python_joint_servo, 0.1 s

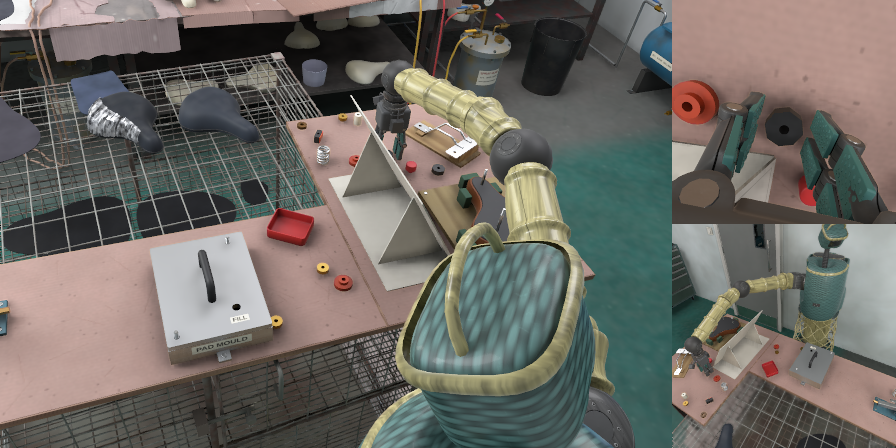R joints 107 32 40 42 -49 -76 14, 984 -521 897, 0 -1 -100, -28 -96 1, 49. Torso joints 566. Base. Camera -99 324 1906, 61 -39 -69, -48 -87 7
arm.servo_j([1.867, 0.556, 0.696, 0.729, -0.859, -1.329, 0.253])
arm.gripper.move(0.049)
torso.move(0.566)
base.move(0.000, 0.000, 0.000)

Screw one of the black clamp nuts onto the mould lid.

arm.servo_j([1.868, 0.556, 0.696, 0.730, -0.859, -1.330, 0.245])
arm.gripper.move(0.023)
